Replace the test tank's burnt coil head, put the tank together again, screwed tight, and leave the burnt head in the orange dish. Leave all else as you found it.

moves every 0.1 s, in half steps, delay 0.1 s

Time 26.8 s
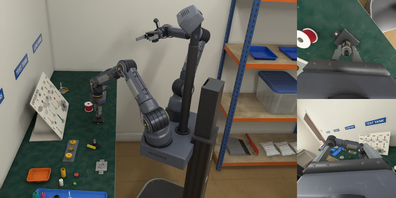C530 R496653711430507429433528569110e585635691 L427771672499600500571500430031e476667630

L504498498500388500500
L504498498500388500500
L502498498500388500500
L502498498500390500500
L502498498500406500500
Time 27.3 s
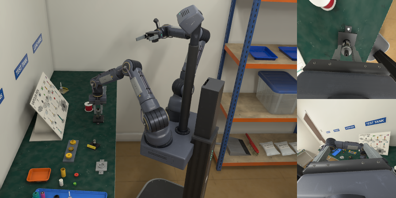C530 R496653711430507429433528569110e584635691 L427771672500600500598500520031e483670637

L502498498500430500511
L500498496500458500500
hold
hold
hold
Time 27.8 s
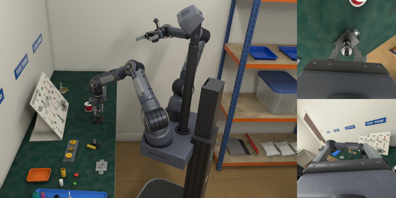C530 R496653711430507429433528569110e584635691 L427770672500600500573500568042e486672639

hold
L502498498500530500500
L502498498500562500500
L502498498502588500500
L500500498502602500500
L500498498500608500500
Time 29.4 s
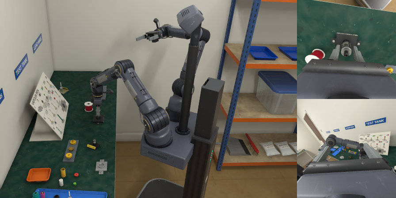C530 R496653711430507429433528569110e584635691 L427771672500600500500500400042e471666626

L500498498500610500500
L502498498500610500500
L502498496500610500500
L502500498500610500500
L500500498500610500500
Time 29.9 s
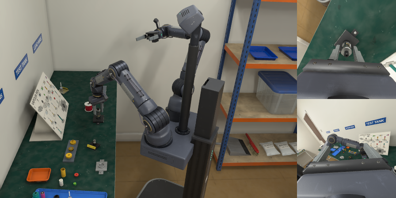C530 R496653711430507429433528569110e584635691 L427770672500600500416500446042e464667620

L500498498500610500500
L502498498500612500500
L502498498500610500500
L500498498500610500500
L500498496500610500500
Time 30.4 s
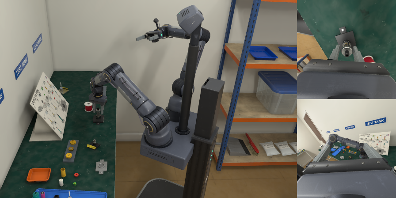C530 R496653711430507429433528569110e584635691 L427771672500600500408500539042e458669614

L502500498500612498500
L502500498500610498500
L500498498500612500500
L500498496500612500500
L502500498500610500500
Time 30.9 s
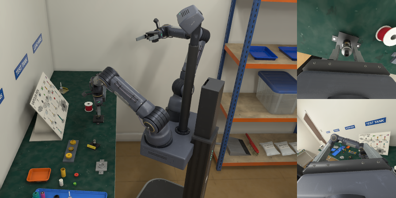C530 R496653711430507429433528569110e584635691 L427770672500600499481501598042e453673609

L502500498500610500500
L502498498502608500500
L500498498502594500500
L500498496500572500500
L502498498500542500500
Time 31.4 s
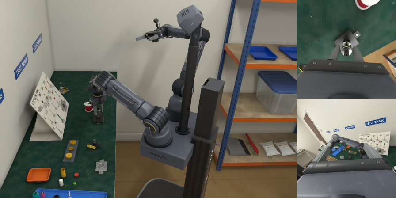C530 R496653711430507429433528569110e584635691 L427770672500600500568500573042e448676605

hold
hold
L500500498500500500460
L500500498500500500460
L500498498500500500460
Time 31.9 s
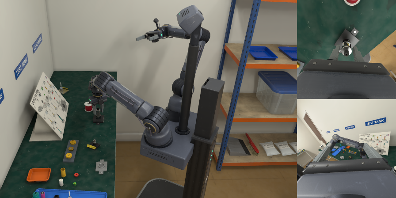C530 R496653711430507429433528569110e584635691 L427770672500600500580500559042e448677605

hold
hold
L502498498500500500469
L502498498500494500500
L502498498500470500500
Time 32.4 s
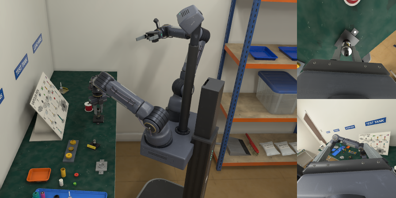C530 R496653711430507429433528569110e584635691 L427770672500600500580500559031e448677605

L502498498500440500500
L502498498500414500500
L500498496500398500500
L500498496500390500500
L500498496500390500500
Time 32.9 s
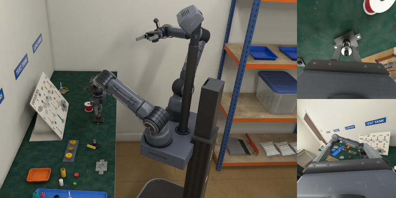C530 R496653711430507429433528569110e584635691 L427770672500600500537500593031e450675607

L500498496500390502500
L500496496500388502500
L500496496500388500500
L500496496500388500500
L500496494500386500500
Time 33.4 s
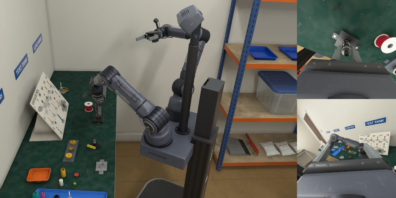C530 R496653711430507429433528569110e584635691 L427770672500600500444500583031e455671611

L502496494500390500500
L502496494500388500500
L502496494498388500500
L502496494498390500500
L502494494498390500500
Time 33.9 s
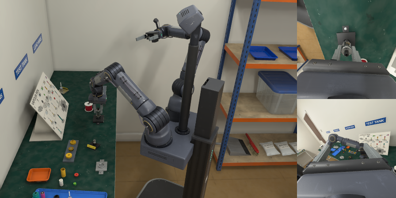C530 R496653711430507429433528569110e584635691 L427770672500600500400500498031e460668616

L502494494500388500500
L504494494500390500500
L504494494500390500500
L504494494498390500500
L504494494498388500500
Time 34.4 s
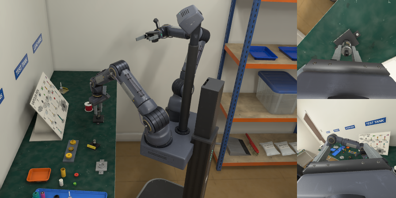C530 R496653711430507429433528569110e585635691 L427770672500600500445500416031e467666622

L504494494500386500500
L504494494500390500500
L504494496500388500500
L504494496500388500500e533506529
L504494496500388500500
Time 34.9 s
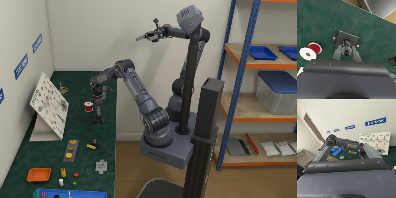C530 R496653711430507429433528569110e585635691 L427770672500600500540500408031e473666628

L504494496500390500500
L504494496500390500500
L504494496500390500500
L502494496500390500500
L502494496500390500500
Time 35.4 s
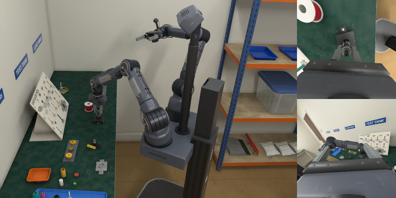C530 R496653711430507429433528569110e585635691 L427770672500600500598500482031e481668634

L502494496500394500500
L502494496500406500500
L502494496500426500500
L502496498500456500500
hold
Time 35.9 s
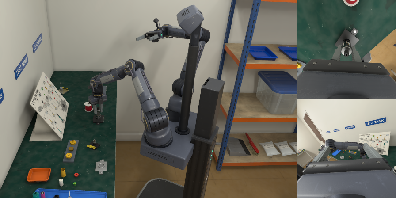C530 R497653711430507429433528569110e585635691 L427769672500600500578500562031e486671638

hold
hold
hold
Re482490488
Re468486483
Re468486483
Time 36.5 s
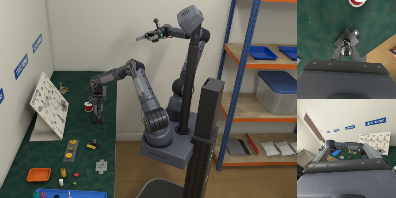C530 R497653711430507429433528569110e583635690 L427770672500600500574500568031e486671639

hold
Re482494492
hold
hold
Re488496496
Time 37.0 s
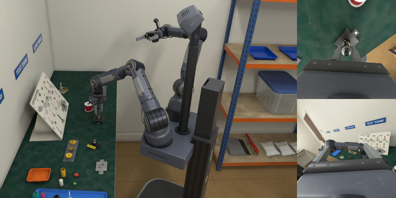C530 R497653711430507429433528569110e579633687 L427770672500600500574500568031e486671639

hold
hold
hold
hold
hold
hold
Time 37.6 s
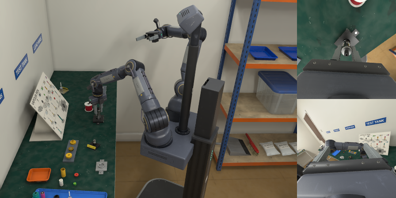C530 R497653711430507429433528569110e578632687 L427770672500600500574500568031e486671639

hold
R494512492502500498460 L500484498
R484528486506502498460 L500470498500504500500
R470550479510502496460 L500460498500520500500
R459568473512502492500 L502462496500540500500
R451582469514502490500e480498506 L500462496500566500500
R447588467516504490460e482502510 L500464496500586500500
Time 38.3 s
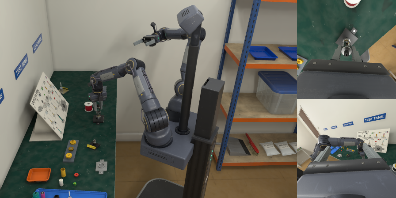C530 R491662707430513430434526571098e576632687 L427763672500600500582500557031e487667637

R443602465518506490467e478502516 L498466496500600500500
R439606461520504490500 L498472492500604500500
R443598463518504490500 L488478478500608500500
R445592465518504490500 L479484464500610500500
R447594465518504490500 L467490451500610498500
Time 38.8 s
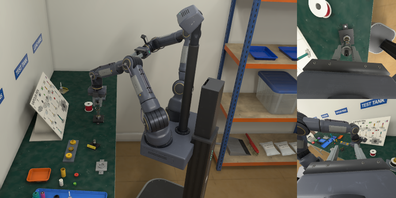C530 R477686700429528435439521576050e569632690 L426756670500600500597500475031e482661629

R447592467518504492500 L459494441500608498500
R447590467518504492500 L454496433500608500500e455488449
R445592467518504492500 L452496427500612500500
R447592467518504490500 L452498427500610500500
R447594467516504490500 L450500425500610500500
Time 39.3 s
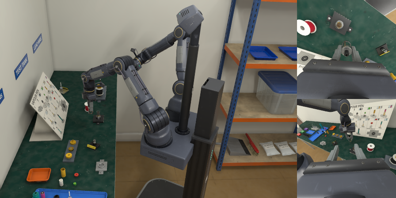C530 R463710692430543443443514581050e556634695 L416754656500600500535500406031e471657616

R447590469516504492500 L452504427500610500500
R447590469518504492500 L454506429500610500500
R447592469518506492500 L456514433500610500500
R447592469518506492500 L459520439500610500500
R449588471516504492500e414540498 L469530455500608500500
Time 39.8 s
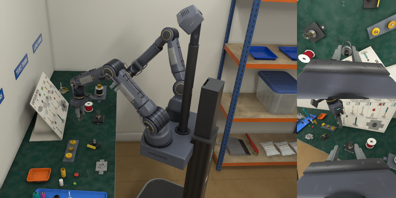C530 R449734684433556452446507584050e537640699 L403756638500600500442500419031e459657600

R451582473512502492500 L481536470500606500500
R453578473510502494500 L492546484500598500500
R459568475508502498500 L498550494500578502500
R463562477506502498500 L502548500500552502500
R466558479504502498500 L504542500500528500500
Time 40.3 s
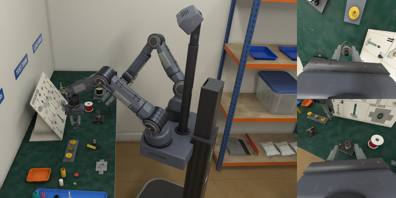C530 R436755677435565460448501586050e517651700 L398767631500600500400500491031e450664592

R468552479 L502538500500510500500
R472546481 L502532498
R474542485 L502526500
R478534486 L502516498500500500500
R486524490 L502508500
